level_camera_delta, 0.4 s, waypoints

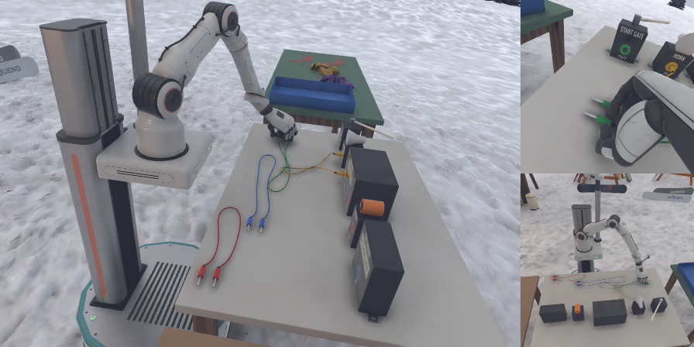R 168 711 1549, 8 95 32, 98 -2 -19, 4, tips 24 48 155, 25 85 156, 9 62 105, -14 57 93, -30 56 84. Base. Camera 716, 4 51 86, 100 -8 0

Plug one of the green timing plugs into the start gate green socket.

R496510500500500501501t500500500i499501501m500500501r500500500l500500500 B500500500
